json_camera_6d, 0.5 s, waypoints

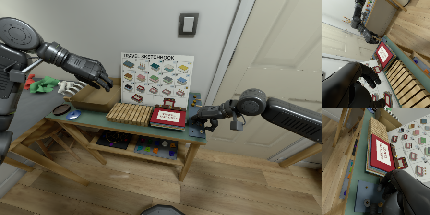R 191 94 507, 1 72 69, -84 -37 40, 15, tips 17 26 106, 17 69 108, 6 43 74, -10 40 66, -21 39 59. L -239 -82 438, 10 37 92, -98 -12 15, 30, tips 15 -24 124, 24 -69 125, 6 -69 125, -10 -40 66, -22 -39 59. Base. Head 4 33. Camera 1258, -1 -73 -68
{"right": {"position": [0.191, 0.094, 0.507], "rotation": [-0.548, 0.582, -0.601, -0.837, -0.370, 0.404], "gripper": 0.015, "thumb": [0.017, 0.026, 0.106], "index": [0.017, 0.069, 0.108], "middle": [0.006, 0.043, 0.074], "ring": [-0.010, 0.040, 0.066], "little": [-0.021, 0.039, 0.059]}, "left": {"position": [-0.239, -0.082, 0.438], "rotation": [-0.164, 0.920, -0.356, -0.982, -0.117, 0.149], "gripper": 0.030, "thumb": [0.015, -0.024, 0.124], "index": [0.024, -0.069, 0.125], "middle": [0.006, -0.069, 0.125], "ring": [-0.010, -0.040, 0.066], "little": [-0.022, -0.039, 0.059]}, "base": [0.000, 0.000, 0.000], "head": [0.068, 0.571]}

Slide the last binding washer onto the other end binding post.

{"right": {"position": [0.197, 0.124, 0.527], "rotation": [-0.516, 0.591, -0.620, -0.857, -0.345, 0.383], "gripper": 0.015, "thumb": [0.017, 0.025, 0.106], "index": [0.017, 0.069, 0.108], "middle": [0.006, 0.043, 0.074], "ring": [-0.010, 0.040, 0.066], "little": [-0.021, 0.039, 0.059]}, "left": {"position": [-0.239, -0.082, 0.438], "rotation": [-0.164, 0.920, -0.356, -0.982, -0.117, 0.149], "gripper": 0.030, "thumb": [0.015, -0.024, 0.124], "index": [0.023, -0.069, 0.125], "middle": [0.006, -0.069, 0.125], "ring": [-0.010, -0.040, 0.065], "little": [-0.021, -0.039, 0.059]}, "base": [0.000, 0.000, 0.000], "head": [0.068, 0.572]}
